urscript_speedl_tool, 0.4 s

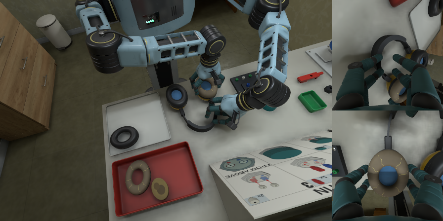R 92 572 434, 1 100 0, -96 1 -28, 78, tips 18 -46 131, 19 48 131, -19 49 131, -19 -47 131. L 101 570 297, -55 82 17, -74 -57 35, 20, tips 19 18 131, 19 -18 131, -19 -16 130, -19 18 131. Base. Camera 626, -11 86 49, 99 13 0

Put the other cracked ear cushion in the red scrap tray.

speedl(in_tool([0.003, 0.000, -0.025, 0.00, 0.00, 0.00]), a=5) # right
rq_move(115) # right
set_thumb([0.000, 0.048, -0.007]) # right
set_index([0.000, -0.081, -0.015]) # right
set_middle([0.000, -0.085, -0.015]) # right
set_ring([0.000, 0.083, -0.015]) # right
speedl(in_tool([0.000, 0.000, 0.000, 0.00, 0.00, 0.00]), a=5) # left
rq_move(209) # left
set_thumb([0.000, 0.000, 0.000]) # left
set_index([0.000, 0.000, 0.000]) # left
set_middle([0.000, -0.008, 0.000]) # left
set_ring([0.000, 0.000, 0.000]) # left
set_base([0.000, 0.000, 0.000])
